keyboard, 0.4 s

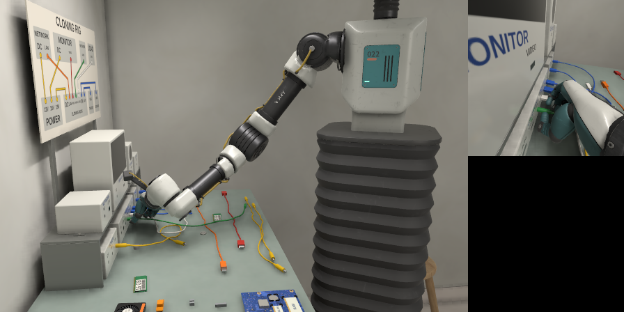R -321 443 1117, -56 82 11, -1 -14 99, 7, tips 17 31 106, 18 63 108, 6 43 74, -10 40 66, -21 39 60. Base. Camera 470, 0 21 98, 100 0 0

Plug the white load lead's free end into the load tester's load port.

> d7 r7
